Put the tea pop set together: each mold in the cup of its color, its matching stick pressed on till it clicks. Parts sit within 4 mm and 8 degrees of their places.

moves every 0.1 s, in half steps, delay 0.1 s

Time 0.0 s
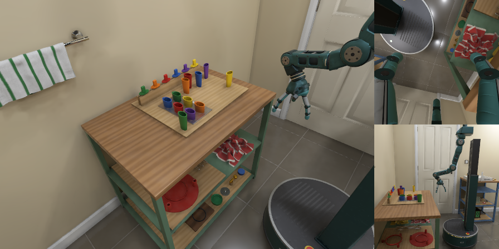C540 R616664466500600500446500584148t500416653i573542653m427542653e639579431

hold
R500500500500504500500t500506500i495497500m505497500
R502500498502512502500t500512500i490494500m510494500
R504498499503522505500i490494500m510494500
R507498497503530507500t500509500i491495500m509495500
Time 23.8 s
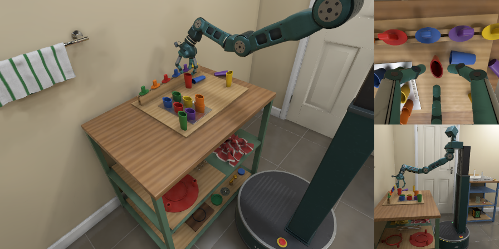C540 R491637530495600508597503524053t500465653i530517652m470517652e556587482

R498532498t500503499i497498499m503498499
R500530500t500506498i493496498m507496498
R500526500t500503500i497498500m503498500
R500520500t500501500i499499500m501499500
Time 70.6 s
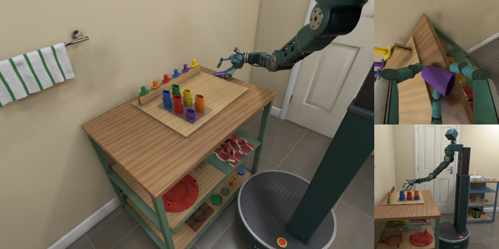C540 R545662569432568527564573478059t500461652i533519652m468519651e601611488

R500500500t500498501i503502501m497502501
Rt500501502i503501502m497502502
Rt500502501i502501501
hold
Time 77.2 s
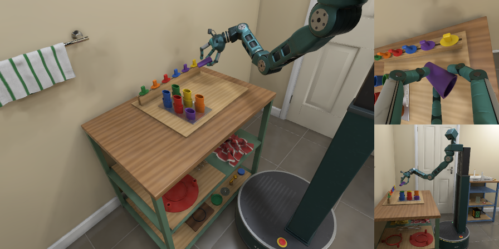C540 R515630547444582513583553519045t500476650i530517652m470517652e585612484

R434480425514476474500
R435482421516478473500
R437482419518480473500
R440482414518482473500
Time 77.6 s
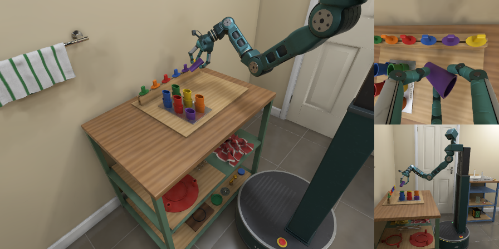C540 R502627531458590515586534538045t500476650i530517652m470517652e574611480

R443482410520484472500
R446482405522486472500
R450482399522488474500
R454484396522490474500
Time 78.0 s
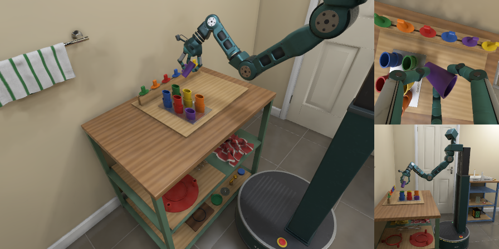C540 R491623512475593525586510551045t500475650i530517652m470517652e561609471

R461484396522492474500
R467486393523496476500
R474490390523498478500
R483496388523500480500
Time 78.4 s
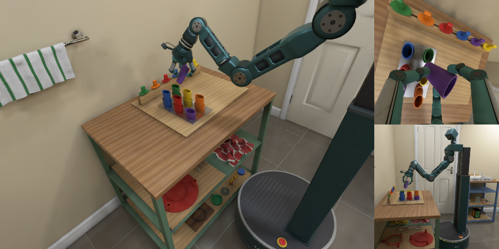C540 R483620490489591540583486554045t500475650i530517652m470517652e550608457

R489500387523500480500
R499514387525502481500
R508530393525504481500
R520552414520504482500
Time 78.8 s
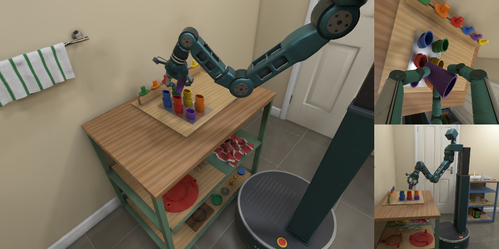C540 R482621468502583555580466549045t500475650i530517652m470517652e545609439

R528566436516502483500
R526564465509502488500
R517548485502502492500
R509524498
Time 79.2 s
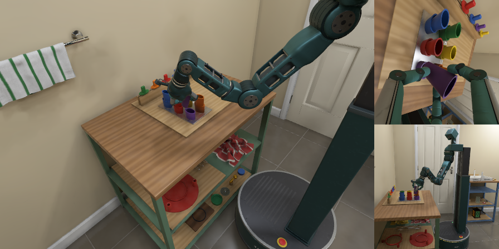C540 R487633456512577563577453543045t500475650i530517652m470517652e549615428

hold
R500500500
hold
hold
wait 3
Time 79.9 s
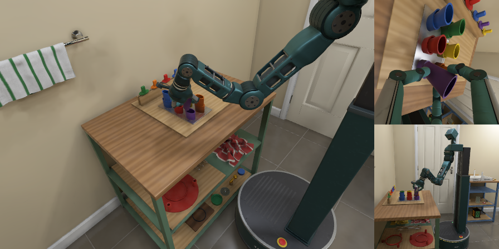C540 R488635456513577562576452544045t500475650i530517652m470517652e551616428

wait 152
R504502503501496496500
R507502504500492490500
R511506504498486481500
R511510504497482477500
R505516503497480475500
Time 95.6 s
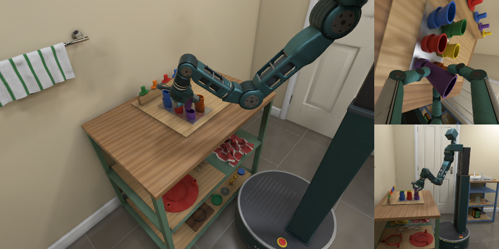C540 R489636456515576563570447548045t500475650i530517652m470517652e550616428

R500524502499482477500
R496534501499488485500
R498542500499496494500
R500542500
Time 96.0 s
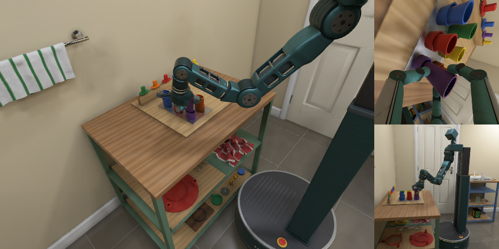C540 R490641457518575564555438556045t500475650i530517652m470517652e549615429

R500538500
R500530500
R502522498
R500512500
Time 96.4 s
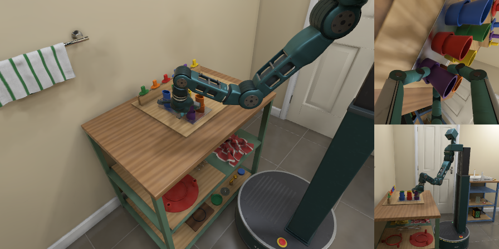C540 R490649457519575564555438556045t500475650i530517652m470517652e551616429

R500504500
hold
hold
hold
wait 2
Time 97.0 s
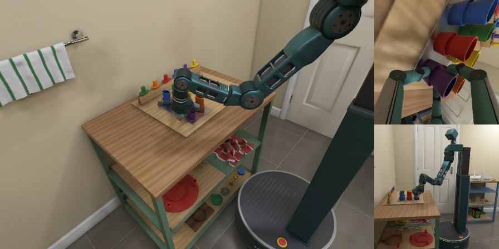C540 R490650457519575564555438556045t500475650i530517652m470517652e551617429

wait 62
Rt500499500i491495498m509495498
Rt500492501i497498499m503499499
Rt500485502i504502500m496502500
Rt500485502i506504501m494504501
Ri506504500m493504500
Rm495503500
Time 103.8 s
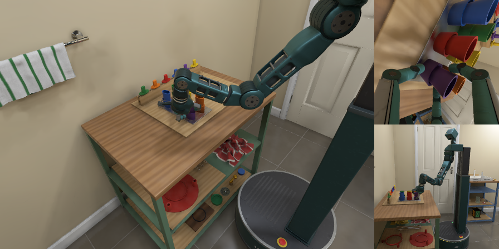C540 R490650457519575564555438556061t500461652i534519652m466519652e551617429

Rt500498500i502501500m498501500
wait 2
R500498500
R500488500
R500470500
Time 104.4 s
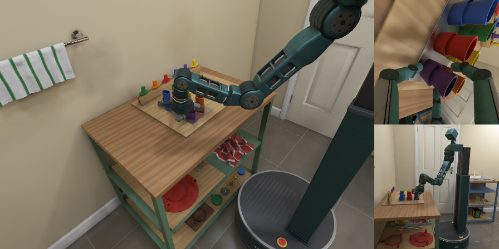C540 R490650457519575564555438556068t500458652i537521652m463521652e551617429

R499448504497504504500
R496432509496512509500
R491432525492520517500
R483442541490526520500
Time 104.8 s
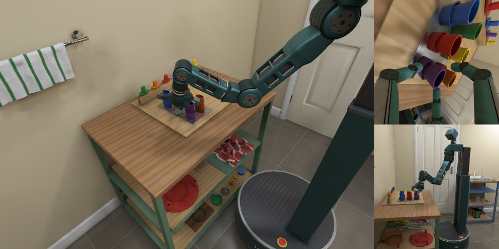C540 R489641458519576562558441555068t500458652i537521652m463521652e549615430

R480458555489528522500t500506500i495497500m505497500
R475470562489528524500t500511500i490494500m510494500
R474480564491528525500t500512500i490494500m510494500
R474486566491526523500t500512500i490494500m510494500
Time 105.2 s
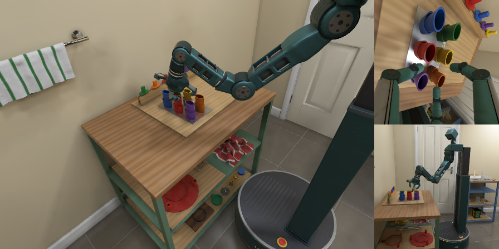C540 R485632468517584552577456546059t500463652i533519652m467519652e545610437

R474490566491526523500t500502499i498499499m502499499
R473494568489528524500t500505498i493496498m507496498
R474496566489528524500t500503500i497498500m503498500
R476498566491526525500t500502500i498499500m502499500
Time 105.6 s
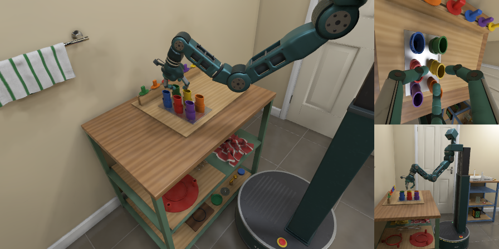C540 R480629481512590543591472532041t500472652i525514652m475514652e543606446

R474500566491526525500t500504500i496498499m504498499
R474502566491526525500t500499501i501501501m499500501
R474502566491526525500t500502499i497498499m503498499
R474502566491526525500t500499501i501500501m499500501
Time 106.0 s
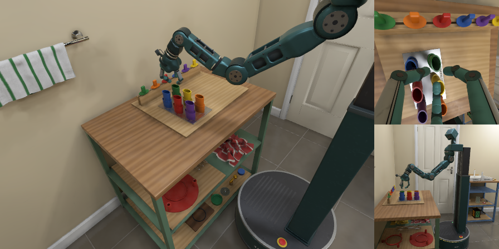C540 R474630495504594534598490515032t500476652i521512651m479512651e543603454

R474502566489528524500t500502499i498499499m502499499
R473502568489528524500t500505499i495497498m505497498
R476504566491526525500t500501500i499500500m501500500
R476504566491526525500t500502499i496498499m504498499
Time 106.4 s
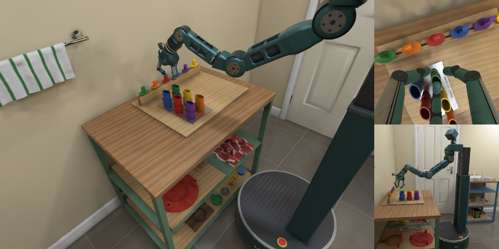C540 R468630508494596527600507495029t500477651i520512651m480511651e543598462

R476504564491526525500t500496501i503502502m497502502
R474504564491528525500t500497501
R479506553492522521500
R484506539495516515500
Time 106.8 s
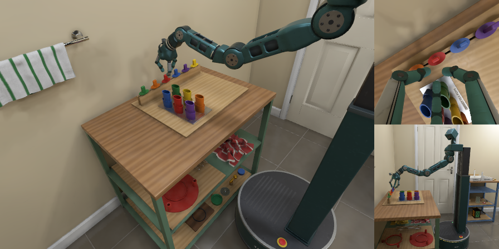C540 R462631522482596522594523475030t500476652i520511652m480511652e543592469

R491506523498510510500
hold
hold
hold
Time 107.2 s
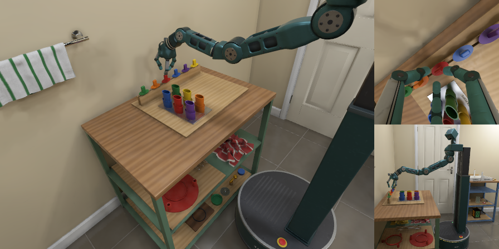C540 R460632527477595521590529466032t500475652i521512652m479512652e543589472

R498516500
R498532500t500502500i498499500m502499500
R500542500t500503499i496498499m504498499
R500542500t500502500i498499500m502499500
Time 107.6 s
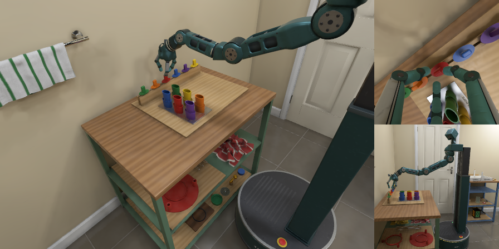C540 R460635527477595521590529467032t500476652i521512652m479512652e543589471

R500536500
R500526500t500504499i495497498m505497498
Rt500500501i500500501m500500501
R500504500t500503499i495497498m505497498
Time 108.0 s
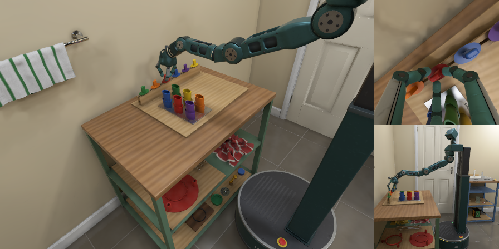C540 R460643527477595521590529467026t500478652i518511652m482511652e543589471

Rt500500501i501501501m499501501
Rt500504500i497498500m503498500
Ri498499501m502499501
Rt500505500
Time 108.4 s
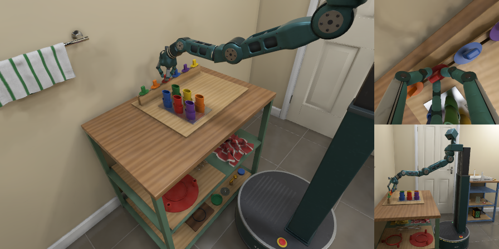C540 R460643527477595521590529467020t500481652i516509652m484509652e543589471

Rt500505500i496498500m504498500
Ri496498500m504498500
Rt500501499i498499499m502499499
Rt500504497i494497496m506497496
Rt500508496i490494494m510494494
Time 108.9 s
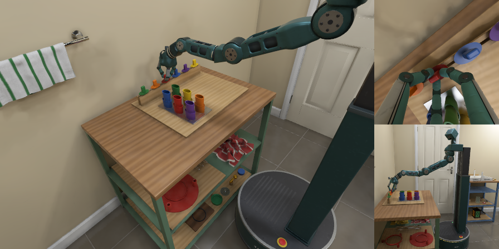C540 R460643527477595521590529467015t500484653i514508653m486508653e543589471

Rt500510495i488493493m512493493
hold
R500488500
R500470500i490494495
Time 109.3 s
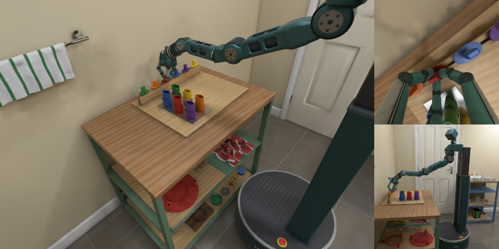C540 R460643527477595521590529467012t500485652i512507651m488507652e543589471

R500448500500498500500t500510495
R500426500m512493493
R503420496500490498500i490494494
R505434485500476498500
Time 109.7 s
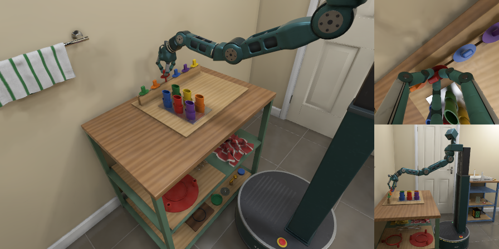C540 R460634527477595521590529467012t500485652i512507651m488507652e543589472

R510454471499464496500
R513468460499460496500
R516476454499462496500
R517484450499462496500m510493494
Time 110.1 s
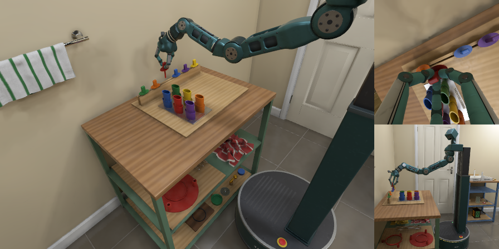C540 R462623522475596516596527488011t500485652i511507651m488507651e544590473

R517486448499462496500i491494495m510493494
R517490448499462496500i491494495m510492494
R517494448498462498500i491494495m510492494
R517496448499462496500i491494495m510492494
